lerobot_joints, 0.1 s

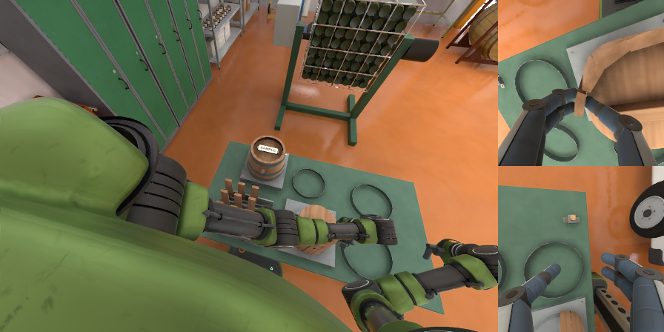R joints 43 13 99 14 -92 120, 427 -575 264, -23 -26 -94, -93 -24 30, 59, tips 0 -39 145, 12 37 146, -12 37 146. L joints -59 37 50 -19 -110 -42, 390 -271 196, -3 -19 -98, 14 97 -20, 8, tips 0 12 145, 12 -13 147, -12 -13 146. Torso joints 784. Base. Camera 92 30 1004, 44 25 -86, 50 -87 0
{"right_j1.pos": 43.1, "right_j2.pos": 13.3, "right_j3.pos": 99.2, "right_j4.pos": 14.4, "right_j5.pos": -91.9, "right_j6.pos": 120.2, "right_grip.pos": 47, "right_thumb_x.pos": 0.0, "right_thumb_y.pos": -38.7, "right_thumb_z.pos": 145.1, "right_index_x.pos": 11.5, "right_index_y.pos": 37.2, "right_index_z.pos": 146.4, "right_middle_x.pos": -11.5, "right_middle_y.pos": 37.2, "right_middle_z.pos": 146.4, "left_j1.pos": -59.4, "left_j2.pos": 37.4, "left_j3.pos": 50.4, "left_j4.pos": -18.7, "left_j5.pos": -109.6, "left_j6.pos": -41.9, "left_grip.pos": 6, "left_thumb_x.pos": 0.0, "left_thumb_y.pos": 12.3, "left_thumb_z.pos": 145.0, "left_index_x.pos": 11.5, "left_index_y.pos": -12.5, "left_index_z.pos": 146.6, "left_middle_x.pos": -11.5, "left_middle_y.pos": -13.2, "left_middle_z.pos": 146.2, "t1.pos": 783.9, "forward.pos": 0.0, "left.pos": 0.0, "turn_left.pos": 0.0}

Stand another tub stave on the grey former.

{"right_j1.pos": 43.1, "right_j2.pos": 13.3, "right_j3.pos": 99.2, "right_j4.pos": 14.4, "right_j5.pos": -91.9, "right_j6.pos": 120.2, "right_grip.pos": 47, "right_thumb_x.pos": 0.0, "right_thumb_y.pos": -38.6, "right_thumb_z.pos": 144.9, "right_index_x.pos": 11.5, "right_index_y.pos": 37.5, "right_index_z.pos": 146.4, "right_middle_x.pos": -11.5, "right_middle_y.pos": 37.5, "right_middle_z.pos": 146.4, "left_j1.pos": -59.3, "left_j2.pos": 36.7, "left_j3.pos": 50.8, "left_j4.pos": -18.5, "left_j5.pos": -108.9, "left_j6.pos": -41.7, "left_grip.pos": 0, "left_thumb_x.pos": 0.0, "left_thumb_y.pos": 0.7, "left_thumb_z.pos": 139.4, "left_index_x.pos": 11.5, "left_index_y.pos": -1.8, "left_index_z.pos": 142.6, "left_middle_x.pos": -11.5, "left_middle_y.pos": -3.6, "left_middle_z.pos": 142.2, "t1.pos": 783.9, "forward.pos": -0.1, "left.pos": -0.1, "turn_left.pos": 0.0}
